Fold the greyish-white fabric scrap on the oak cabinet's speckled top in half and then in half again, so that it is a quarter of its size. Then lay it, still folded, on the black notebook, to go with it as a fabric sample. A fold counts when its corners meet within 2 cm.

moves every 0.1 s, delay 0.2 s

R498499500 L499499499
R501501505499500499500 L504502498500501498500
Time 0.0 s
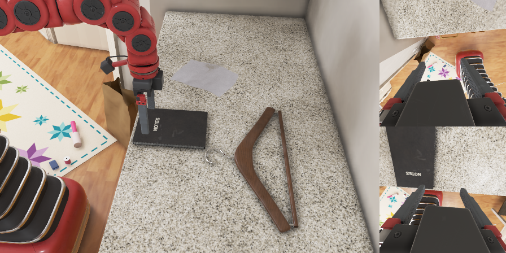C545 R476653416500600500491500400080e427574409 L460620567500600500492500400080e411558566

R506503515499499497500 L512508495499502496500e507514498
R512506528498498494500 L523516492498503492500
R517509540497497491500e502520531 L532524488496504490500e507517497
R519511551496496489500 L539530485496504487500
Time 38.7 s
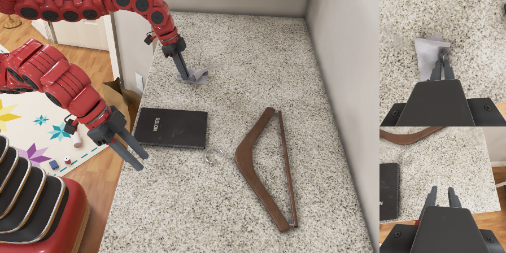C545 R475658385557581486475500403024e403623425 L499685503536593488469500405006e425621512

hold
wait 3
L499495499504499499500
L499493498508497498500
L499491496514496497500
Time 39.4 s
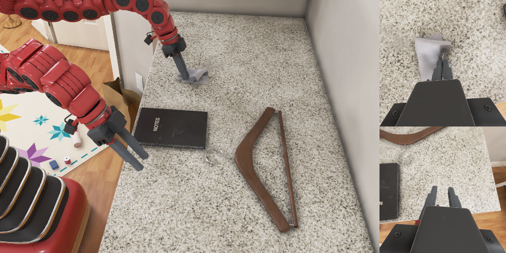C545 R475658385557581486475500403024e403623425 L499685503536593488469500405002e425621512

L500491494518495496500
L500492493520495495500
L500494493521494494500
L500496493522494494500
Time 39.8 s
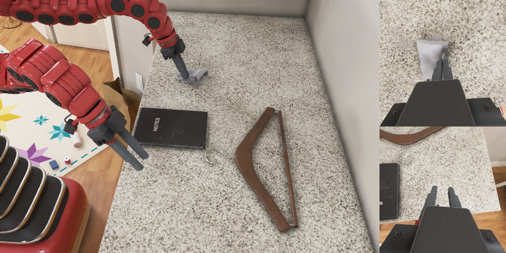C545 R475658385557581486475500403024e403623425 L500683501539592503473515405002e423621506

L500498493522494494500
L499501494520494495500
L498504496518495496510
L498502498512497497508
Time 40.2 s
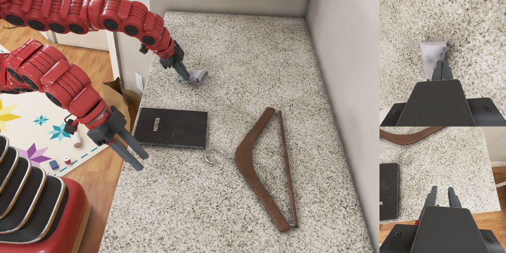C545 R475658385557581486475500403024e403623425 L500682499543587524480535409002e421621491

L498500501507499498512
L497495502
L496493502
L495490501
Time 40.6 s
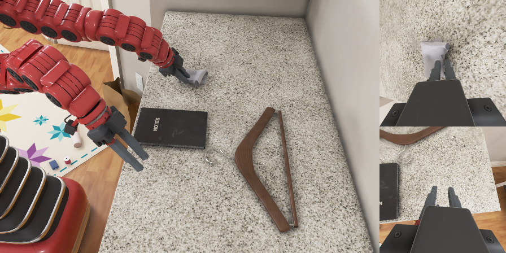C545 R475658384557581486475500403024e403623425 L500683498545580539485550414009e420621480

L494489499e499496498
L493486498498500500500e497495503
L492485497496500501500e497497510
L494482500490501501500e501496525
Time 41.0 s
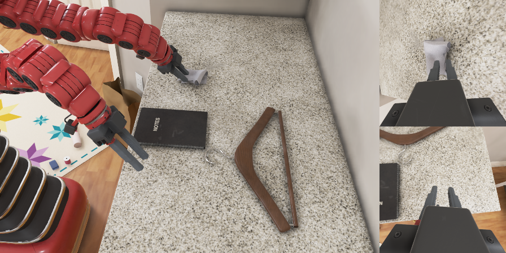C545 R475658385557581486475500403024e403623425 L499680498545580539485550415014e419621481

L499481502484502501500
L504484509480503502500
L508488511478504502500
L511491515477504502500
